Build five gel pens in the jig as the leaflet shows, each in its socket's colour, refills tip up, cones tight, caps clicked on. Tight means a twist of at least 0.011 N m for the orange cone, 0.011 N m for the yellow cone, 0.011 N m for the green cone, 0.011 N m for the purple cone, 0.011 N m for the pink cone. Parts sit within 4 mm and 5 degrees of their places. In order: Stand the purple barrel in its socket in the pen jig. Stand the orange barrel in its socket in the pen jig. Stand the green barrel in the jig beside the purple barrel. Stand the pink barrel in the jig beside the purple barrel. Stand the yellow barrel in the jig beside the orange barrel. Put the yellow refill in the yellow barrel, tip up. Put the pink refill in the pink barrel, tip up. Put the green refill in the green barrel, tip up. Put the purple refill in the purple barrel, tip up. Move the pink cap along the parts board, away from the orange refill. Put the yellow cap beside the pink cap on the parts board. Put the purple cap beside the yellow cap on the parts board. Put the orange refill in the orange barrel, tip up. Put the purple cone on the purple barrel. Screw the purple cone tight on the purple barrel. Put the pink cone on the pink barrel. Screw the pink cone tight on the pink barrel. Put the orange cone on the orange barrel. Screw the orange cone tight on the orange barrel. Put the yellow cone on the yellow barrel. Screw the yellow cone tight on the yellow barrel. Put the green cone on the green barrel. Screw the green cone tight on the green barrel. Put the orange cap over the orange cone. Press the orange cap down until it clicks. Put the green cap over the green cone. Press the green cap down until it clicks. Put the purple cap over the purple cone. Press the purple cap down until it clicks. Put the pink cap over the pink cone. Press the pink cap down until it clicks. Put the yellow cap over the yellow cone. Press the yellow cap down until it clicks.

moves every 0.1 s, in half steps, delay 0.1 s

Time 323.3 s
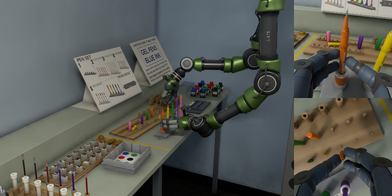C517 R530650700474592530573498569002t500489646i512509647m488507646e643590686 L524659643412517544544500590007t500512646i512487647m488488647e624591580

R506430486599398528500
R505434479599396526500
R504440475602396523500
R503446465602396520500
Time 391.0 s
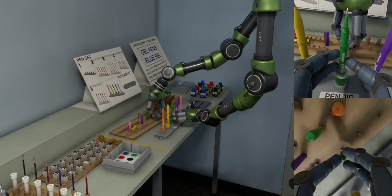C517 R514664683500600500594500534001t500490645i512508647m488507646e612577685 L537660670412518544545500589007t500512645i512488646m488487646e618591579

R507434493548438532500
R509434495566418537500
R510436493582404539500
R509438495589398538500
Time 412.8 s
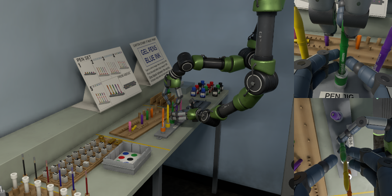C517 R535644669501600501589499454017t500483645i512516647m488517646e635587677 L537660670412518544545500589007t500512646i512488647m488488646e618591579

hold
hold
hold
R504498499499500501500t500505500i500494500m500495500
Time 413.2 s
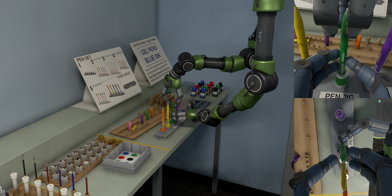C517 R535644669501600501591500459017t500483645i512516647m488516646e635588678 L537660670412518544545500589007t500512646i512488647m488488646e618591579

hold
hold
R503498500499500501500t500505500i500494500m500495500
Rt500505500i500494500m500495500
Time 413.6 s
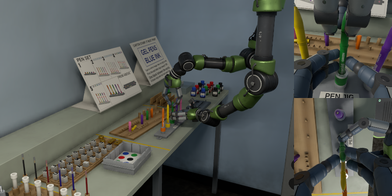C517 R535644669500600500591500459007t500487645i512511647m488512647e636588678 L537660670412518544545500589007t500512646i512488647m488488646e618591579

Rt500505500i500497499m500495500
Rt500499500i500499499m500495500
R503500500500504500500t500503498i500495498m500499499
R501498501500530500500t500509496i500490497m500496498
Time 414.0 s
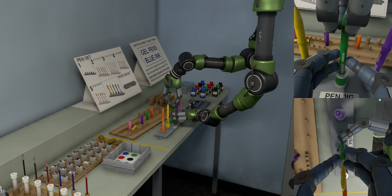C517 R535644669500600499591500459003t500489646i512510647m488507647e636588678 L537660670412518544545500589007t500512646i512488647m488488646e617591579

R499498501500564500500t500515494i500486495m500492496
R497496503500600500500t500515493i500485494m500491496
R496498504499626499500
R498498507497640497500i500484493
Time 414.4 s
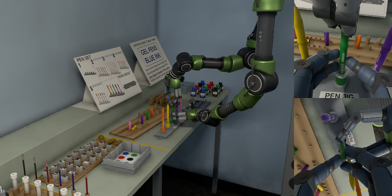C517 R535644669500600499569499428000t500492645i512510648m488501644e632586676 L537660670412518544545500589007t500512646i512488647m488488646e618591579

R500498508492644497500
R502498509482644498500t500512494
R507498510470642500500
R511498512461642508500
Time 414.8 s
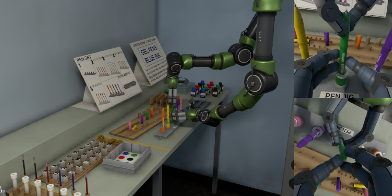C517 R534644670497600492493492401000t500492644i512510648m488501644e620581674 L537660670412518544545500589007t500512646i512488647m488488646e618591579

R514498509458640517500
R517500506465640524500
R518500502473640527500
R516500496485642522500t500511495i500483492
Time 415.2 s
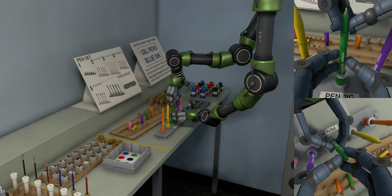C517 R535644672474595481426468441000t500493644i512510648m488501644e622582679 L537660670412518544545500589007t500512646i512488647m488488646e618591579

R513498493492644512500
R507498490496644496500
R503496492494644481500
R499496493486642470500
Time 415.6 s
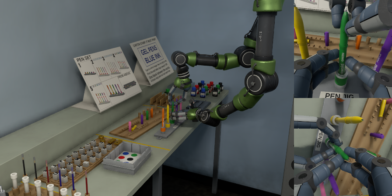C517 R537644671461592502408461506000t500493644i512510648m488501644e628585680 L537660670412518544545500589007t500511646i512487647m488488646e618591579

R499496496476640465500i500482491
R500496497466640466500
R501496499462640473500
R503496497464640484500
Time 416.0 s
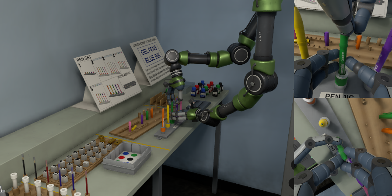C517 R537644670490599512446484583000t500493644i512510648m488501644e620581681 L537660670412518544545500589007t500511646i512487647m488488646e617591579

R503498497472642493500
R503498494483644499500
R502498493490646501500
R499498493497648503500 Lt500497499m500505498
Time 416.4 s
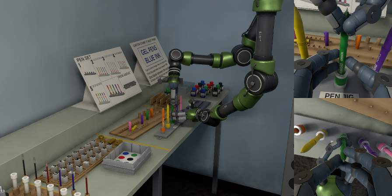C517 R537644670501600501525499597000t500492645i512509647m488501644e626584684 L537660670412518544545500589007t500511645i512487647m488487647e618591579

R497498494500644503500
R497500497500630503500
R499500499500608503500
R500500500501572504500
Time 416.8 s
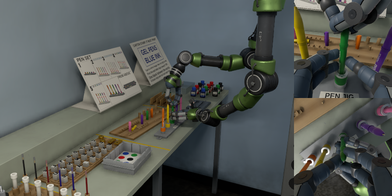C517 R536644669501600499583499556000t500492645i512509647m488501644e636588682 L537660670412518544545500589007t500511645i512488647m488488647e618591579

hold
hold
hold
hold
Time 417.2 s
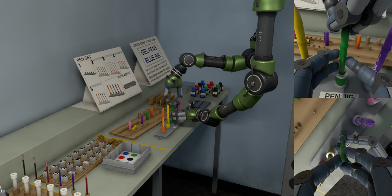C517 R536644669500600500596501527000t500492645i512509647m488501644e639589681 L537660670412518544545500589007t500511645i512488647m488488647e617591579

Rt500509497i500487495m500497499 Lt500498499i500503499m500504498
Rt500503499i500496499m500499500 Lt500499500i500501500m500501500
Rt500499500i500501500m500501500 Lt500501500i500499500m500499500
Rt500498500i500502500m500502500 Lt500502500i500498500m500498500
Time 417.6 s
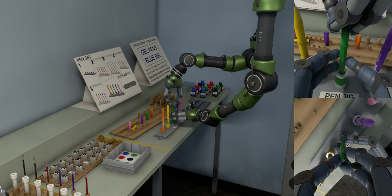C517 R536644669499600500596501527000t500491645i512510648m488501644e639589681 L537660670412518544545500589008t500512646i512487647m488487647e618591579

R503498500t500497500i500503500m500504500 Lt500503500i500496500m500496500
Rt500496499i500504499m500505500 Lt500504500i500495500m500495500
Rt500492500i500507499m500511502 Lt500506500m500496500
Rt500494500i500505499m500511502
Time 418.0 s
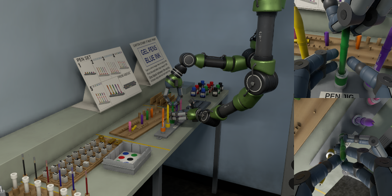C517 R536644669499600500596501527004t500488645i512513647m488505644e639589681 L537660670412518544545500589015t500516646i512484647m488483647e618591579

Ri500503499m500510502 Lt500503500
hold
Ri500499500m500503501 L503498500
hold
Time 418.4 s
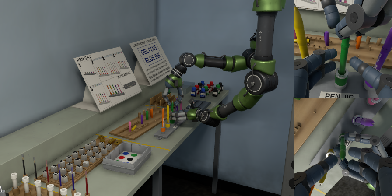C517 R536644669499600500596501527017t500482645i512517646m488516646e639589681 L537660670412518544545500589020t500519646i512482647m488482647e617591579

R501494499 L506498497
R501472499 L525496488
R504446502499502499500 L543488476503500500500
R513420518487504495500 L548462464515496502500
R531406540475508490500 L535432455529494506500
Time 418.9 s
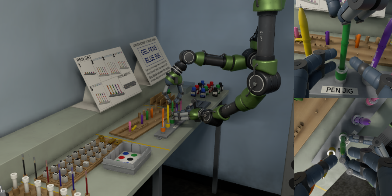C517 R536638669500600499596500527017t500482645i512516647m488516647e639589681 L541659668412518544545499589020t500519646i512482647m488482647e619591577

R562416568458512484500 L505398452542490513500
R593438586444514478500 L474374454544488522500
R625474580443510473500 L452358460541484533500
R646506556450506472500 L441352465531482542500
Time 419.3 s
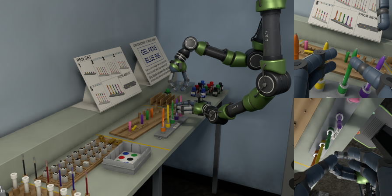C517 R547625679508596475598497520017t500482645i512516647m488516647e642589685 L541642660409502542541482590020t500519646i512482647m488482647e626590569

R653540519464500470500 L438352470519478550500
R651564490476496468500 L436350475509476557500
R643584467487492468500 L436350480500472559500
R634594453496490469500 L434350487492470562500
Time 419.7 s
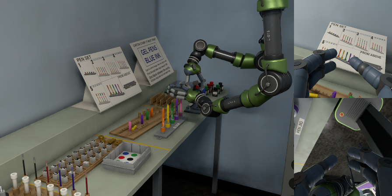C517 R572632682523587456597486522017t500482645i512516647m488516647e656591685 L530616655409472529535484592020t500519646i512482647m488482647e628590570

R624600446503486470500 L436350499486466565500
R617606441508482471500 L440348512480466564500
R609612438512476475500 L448348526478464561500
R599618431516470479500 L456348538476466557500
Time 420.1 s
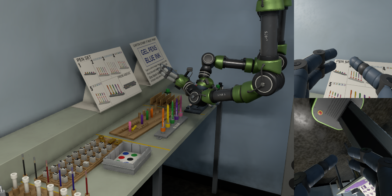C517 R590646675539582458592471528017t500482645i512516647m488516647e669591682 L521593654419445518522499598020t500519646i512482647m488482647e623591576

R570618417519462491500 L467352552478468553500
R537614401517458501500 L480354567481474547500
R493590389509460510500 L498362583490484539500
R464562387502468517500 L514372595494494529500
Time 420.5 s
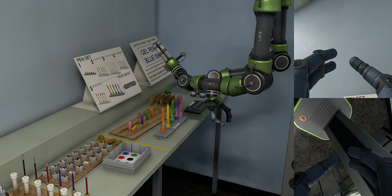C517 R604669659553582479580460544017t500482645i512516647m488516647e672591683 L515565664439422513499517599020t500519646i512482647m488482647e615592583

R452530400495478518500 L531388599503504519500
R457512423494488514500 L545406597508512509500
R474502454494494508500 L549430580510518502500
L543452561509518498500
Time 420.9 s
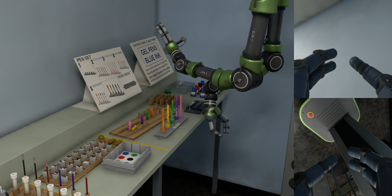C517 R597675644549586485576466555017t500482645i512516647m488516647e663592683 L519546681448415512499515599020t500519646i512482647m488482647e607591592

R497498494497500503500 L528472537506512497500
hold
R499498499
hold
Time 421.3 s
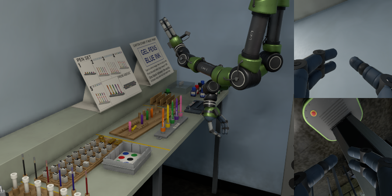C517 R596675643548586484577468556017t500482645i512516647m488516647e661592683 L524542687448416512505511599020t500519646i512482647m488482647e605591595

hold
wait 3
L504498499
R500498500
hold
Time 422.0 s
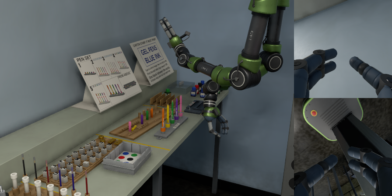C517 R596675642547587484577469556017t500482645i512516647m488516647e661592683 L524542687448416513505511599020t500519646i512482647m488482647e605591595

hold
R501502499 L503502497
R501512499e499514499 L503512497e500514500
R501528499e499530499 L503528500e500530500
